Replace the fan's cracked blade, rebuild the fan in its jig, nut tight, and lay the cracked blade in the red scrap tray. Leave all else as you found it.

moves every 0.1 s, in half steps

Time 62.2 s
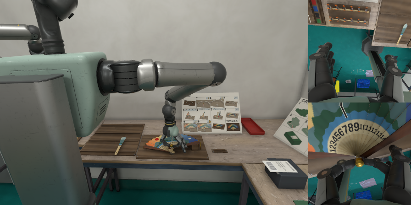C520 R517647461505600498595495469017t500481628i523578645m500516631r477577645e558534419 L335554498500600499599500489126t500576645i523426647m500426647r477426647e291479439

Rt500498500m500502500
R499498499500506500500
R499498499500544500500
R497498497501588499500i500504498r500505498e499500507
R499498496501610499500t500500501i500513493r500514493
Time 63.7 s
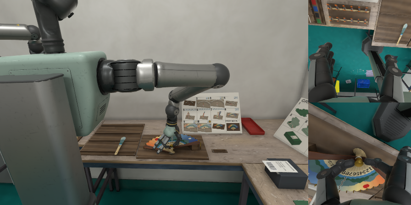C520 R516647461495600498406495467021t500479629i523599632m500518631r477601630e559535414 L335554498500600499599500489126t500576645i523426647m500426647r477426647e291478439

R500498500500616500500
R499498499501618501500
R499498499501618501500r500501499
R500498500500616500500m500501500
R500500500500614500500e499498507
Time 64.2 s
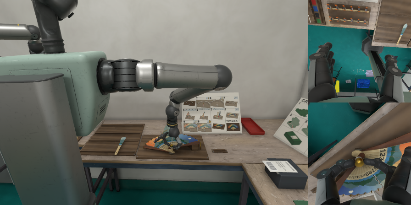C520 R516647462496600504427495568021t500480629i523602629m500518631r477602629e559536410 L335554498500600500599500489126t500576645i523426647m500426647r477426647e291478439

R501500499500616500500
R501498499500614500500
R500498497500616500500
R499498499501612499500
R500498497501572499500
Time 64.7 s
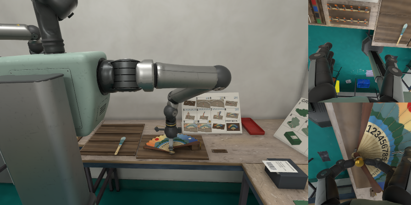C520 R517647462502600505524495597022t500480629i523602629m500519631r477603629e559536412 L335554498500600499599500489126t500576645i523426647m500426647r477426647e291478439

hold
R500500497500504500500
hold
R499498499
hold
Rt500503500m500497500
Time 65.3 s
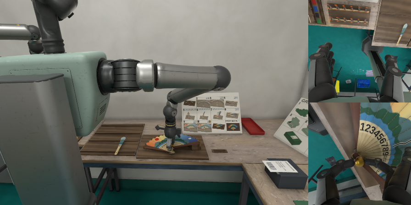C520 R517647462502600505536495593022t500480629i523602629m500519631r477603629e559537412 L335554498500600500599500489126t500576645i523426647m500426647r477426647e291478439

Rt500505500m500495500
Rt500505500m500495500
Rt500501500m500495500
Rt500500499i500499501m500496498r500499501
Rt500503497i500495504m500493495r500495504
